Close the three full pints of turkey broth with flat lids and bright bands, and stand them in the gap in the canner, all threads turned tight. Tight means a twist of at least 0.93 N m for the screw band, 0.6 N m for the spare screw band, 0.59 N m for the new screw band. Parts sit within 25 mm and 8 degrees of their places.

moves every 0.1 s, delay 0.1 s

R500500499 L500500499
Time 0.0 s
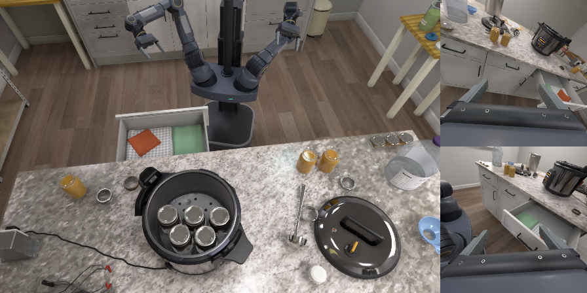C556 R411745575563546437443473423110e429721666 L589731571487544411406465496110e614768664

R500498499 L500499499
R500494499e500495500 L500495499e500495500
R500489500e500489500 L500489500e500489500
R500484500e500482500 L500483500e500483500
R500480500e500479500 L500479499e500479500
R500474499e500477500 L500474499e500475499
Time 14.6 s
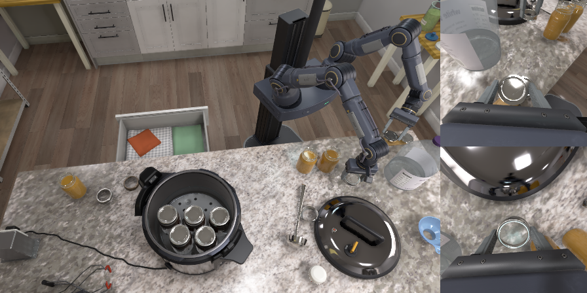C556 R645771395500600500401500510070e615681461 L706771453453567442423500563065e694671517

R486450488500493500500 L440481481500509500500
R489458490500494500500 L440481481500509500500
R492471493500496500500 L441482481500509500500
R494481496500497500500 L441481481500509501500e472497497
L440481482500509500500e471498496
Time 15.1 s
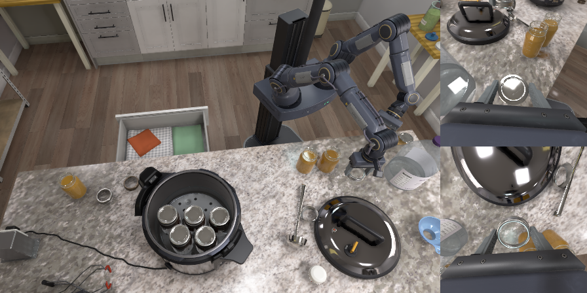C556 R639748389500600500400500499070e609677460 L676762442445567451434500575065e680666518

R499496501 L442482483499509500500e473500495
L447483484499508500500
L455486486500507501500
L468490490500505500500
L479493494500503500500
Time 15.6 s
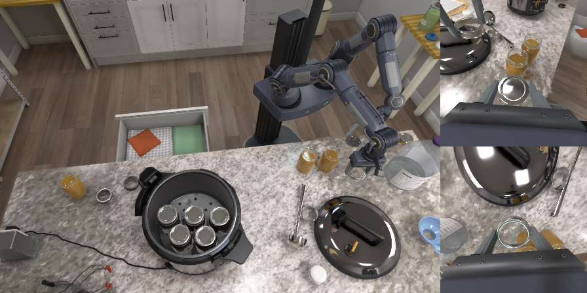C556 R638746388500600500400500498070e608677460 L647754432438567460446500584065e666666516

L491495498
hold
L501499501
hold
hold
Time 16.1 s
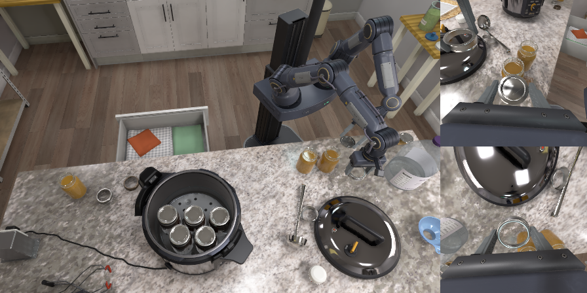C556 R638746388500600500400500498070e608677460 L642752430437567461448500585065e664666515

hold
hold
R501499502 L501500502
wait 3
L496500499
L490502495
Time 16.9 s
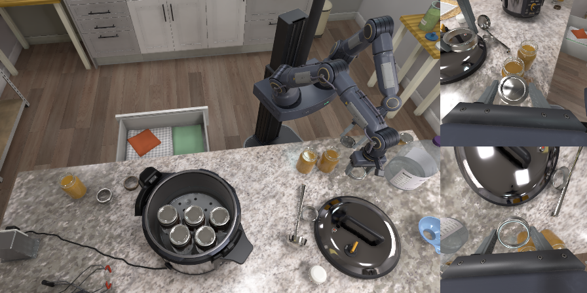C556 R639746388500600500400500498070e608677460 L642752431437567461448500585065e664666515

L482504490
L478506487
L477506487499500501500
L479506488e487511489
L484504491
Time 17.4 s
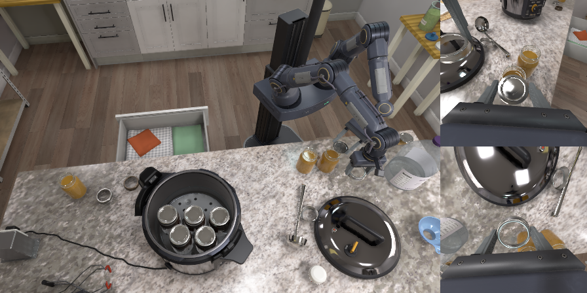C556 R639746388500600500400500498070e608677460 L633755424436566461448500585065e660670511

L487503494
L489501495
L491502496
L494502497
L497502499500500500520
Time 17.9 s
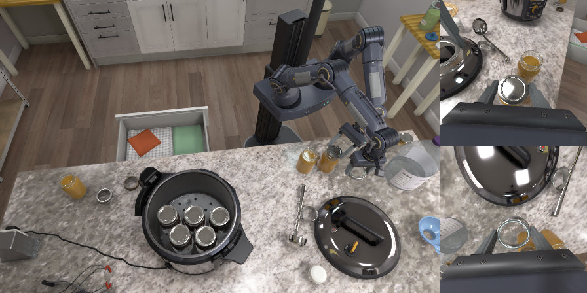C556 R638746388500600500400500498070e608677460 L626757420436566461448500585065e656673508

hold
hold
hold
hold
hold
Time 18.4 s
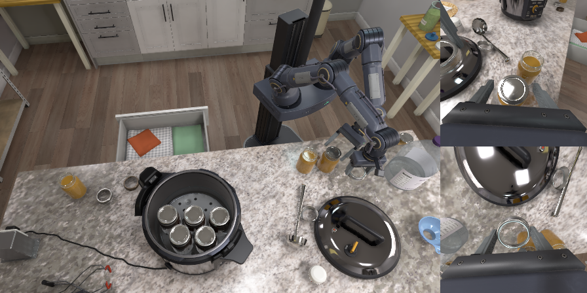C556 R639746388500600500400500498070e608677460 L626757420436566461448500585085e656674507

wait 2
R498500507499499500490e502496505 L500505501498500503519
R496500514499499500490e500489511 L500512501495500508500
R492500527500498500490 L499522501492500514500
R488501538500496500500 L498528500489500518500
R484503549500495500500 L496531499488500520500
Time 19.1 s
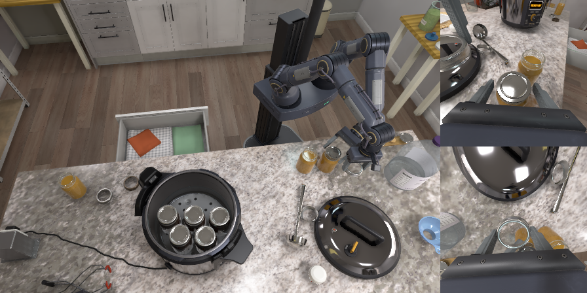C556 R636747395500600500400500495070e607672465 L625764420428554456448500585089e662677504

R482503554500495501500 L494527498488500519500e528543472
R482503552500495501500 L495521498490500515500e518538478
R485504545501495500500 L496515499493500511460
R490507529501497500500 L498507499496500506460
R496510514 L499502500499500502460
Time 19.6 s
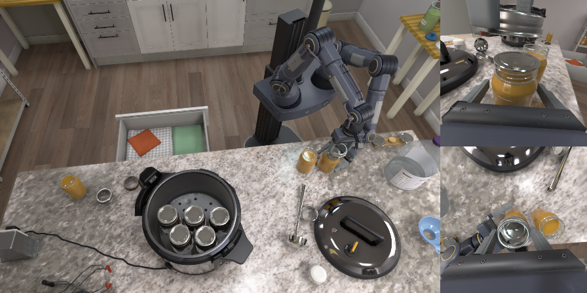C556 R628749420500600500401500486070e593658481 L623776419417525450448500585104e675695492

R499507505 L500499501
L500500502500500500460
L500499501500500500460
L500499501500500500490
L500499502499500500490
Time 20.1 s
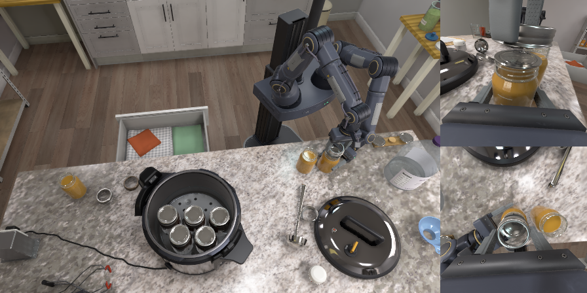C556 R627751421500600500401500486070e592657482 L623776418417524450448500585077e675697491

L500499502499500500490
L500499501500500500500
L500499501
hold
R500500501499500500500
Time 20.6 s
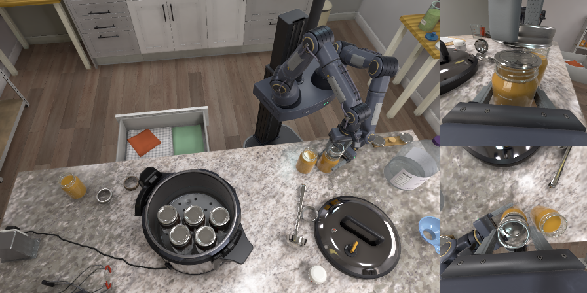C556 R627751421500600500401500486070e592657482 L623776418417524450448500585077e675697491

R500502502495500498500e498497506
R499504503491500495500
R498505503488500493500
R498506503487500493500
R499507502491500496500
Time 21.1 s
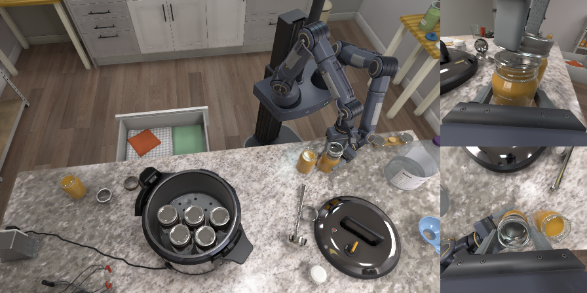C556 R627754422507599487401505486070e588655486 L623776418417524450448500585077e675697491

R501506502496500498500
R501504500
R501502499
R501500499
R502500499
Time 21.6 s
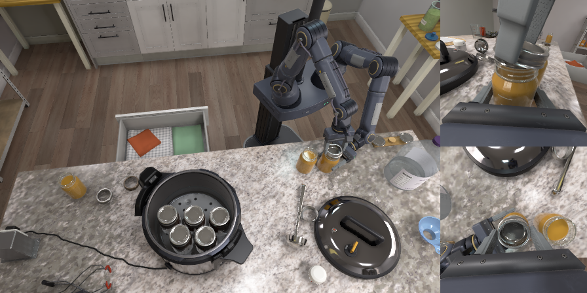C556 R627756421510598482401507485070e587654487 L623776418417524450448500585077e676696491

R502501499501500501500
R502502498503500502500
R501501499505500502500
R501501500506500503500
R501501500507500503500
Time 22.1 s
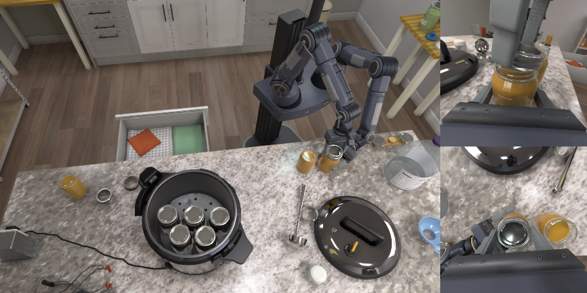C556 R627757420507599487401505486070e589656485 L623776418417524449448500585077e676697491

R501501501507500504500
R501501501507500504500
R501501501506500503500e513506492
R500501502
R499501503501500500500
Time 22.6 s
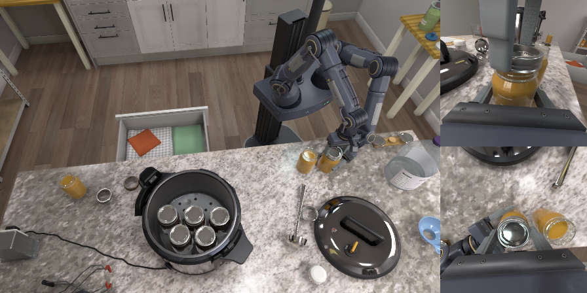C556 R627758420500600500401500486070e595659480 L623776418417524449448500585077e676696491

R499502503
R499503502
R500502502500500501500
hold
hold
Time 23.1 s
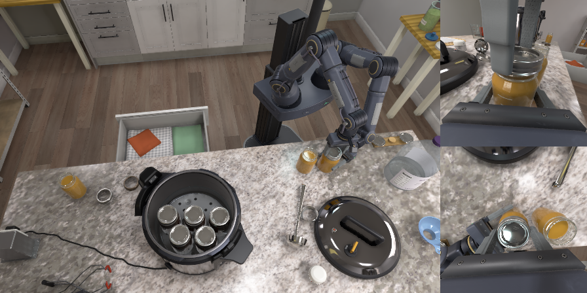C556 R627759421499600500401499486070e596659480 L623776418417524450448500585077e676696491

hold
hold
hold
hold
hold
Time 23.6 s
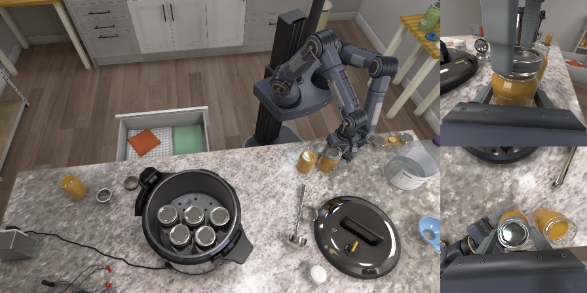C556 R627759421499600500401499486070e596659480 L623776418417524450448500585077e676696491

hold
hold
hold
hold
hold
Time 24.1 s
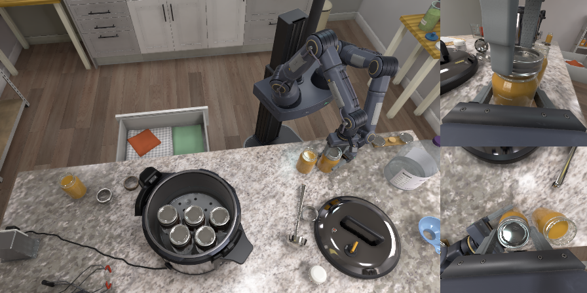C556 R627759421499600500401499486070e596659480 L623776418417524450448500585077e675696491

hold
hold
hold
R500501502500506500500
R500501501500514500500
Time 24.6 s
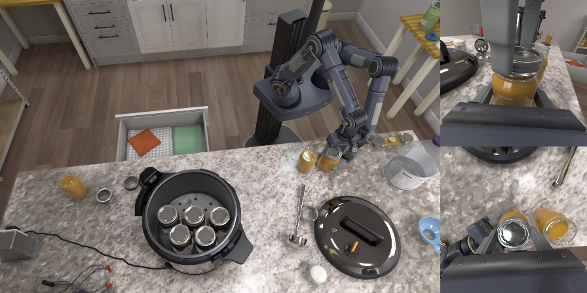C556 R627759421499600500401499487070e596659480 L623776418417524450448500585077e675696491

R500501501500526500500
R500502501500538500500e514502505
R500502502500547500500
R501502502499551500500
R501502502499554500500e522503508
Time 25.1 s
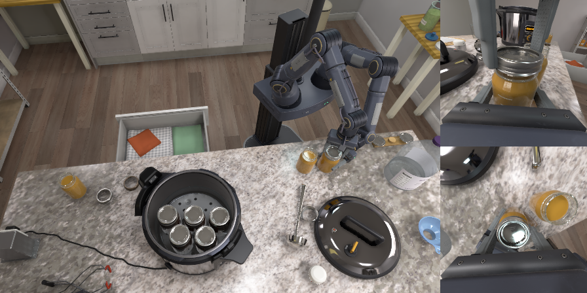C556 R627759421500600500410499544070e600659482 L623776418417524450448500586077e675697491

R501502501500555500500
R501502501500555500500e525506509
R501502501499555500500
R501502501499554500500
R501502501499554500500e525509508
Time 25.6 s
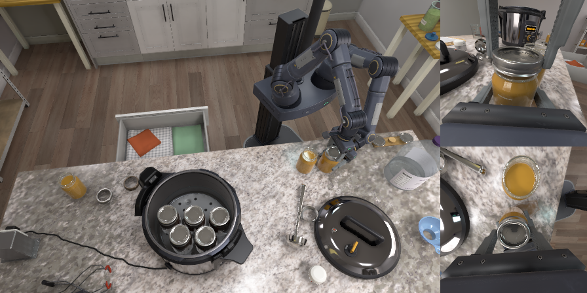C556 R627760421500600500485500599070e610661486 L623776418417524450448500585077e676697491

R501502501499554500500
R501502501499554500500e527513508
R500502501499555500500
R500502501500554501500
R500502500500554501500e526517505
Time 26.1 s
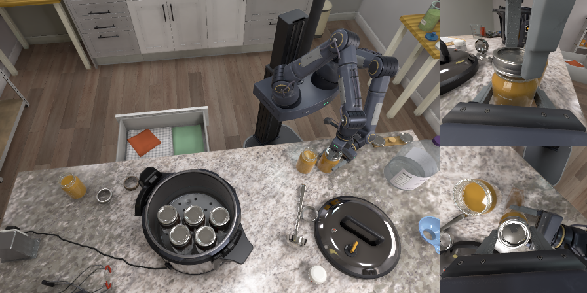C556 R627760421500600500572500570070e622666491 L623776418417524450448500585077e676697491

R500502500499555501500
R500502500499555501500e527520505
R500502500500554500500
R500502500500555501500
R500502500500555501500e523522503
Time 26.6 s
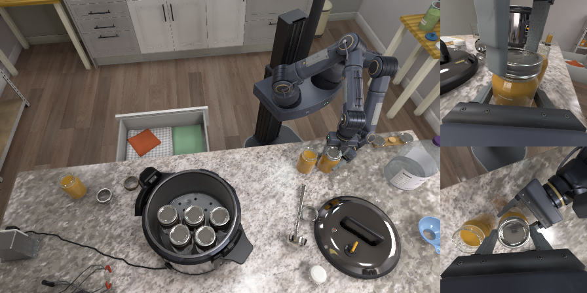C556 R627760421500600500598500483070e633673494 L623776418417524450448500585077e675696491

R500502501500555501500
R499502501500554501500
R499502501500555501500e519523500
R499502501500555500500
R500502501500554500500
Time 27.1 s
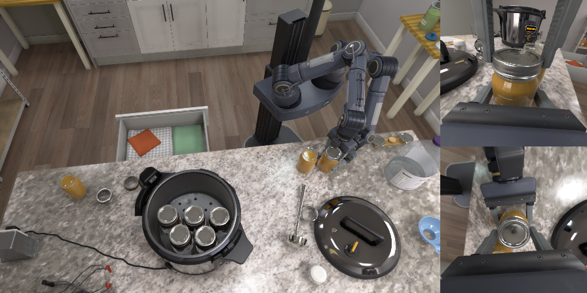C556 R627760421500600500542500409070e642683496 L623776418417524450448500585077e675696491

R499502501500554501500e507511498
R500502501500551500500e502505497
R499502501500549500500e500501497
R499502501500540500500
R499502501500532500500e500501497
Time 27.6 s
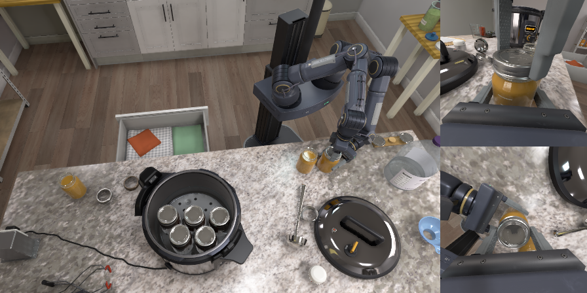C556 R627760421500600500455500410070e646687496 L623776418417524450448500586077e675696491

R500502501500528500500e498499497
R500502501500526500500
R500502501500523500500
R500502501500519500500
R500502500500514500500
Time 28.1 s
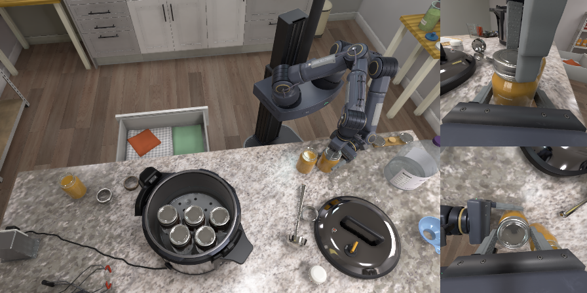C556 R627761421499600500425499434070e646687496 L623776419415524453452500588077e675697491

hold
hold
hold
hold
hold
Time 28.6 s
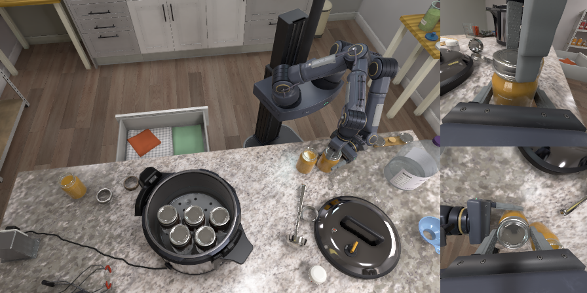C556 R627761421499600500424500435070e646687496 L623776419414524456454500589077e676698490

hold
hold
R499501500500505500500 L500499498499492500527
R500501500500501500500
R500500501500497499500
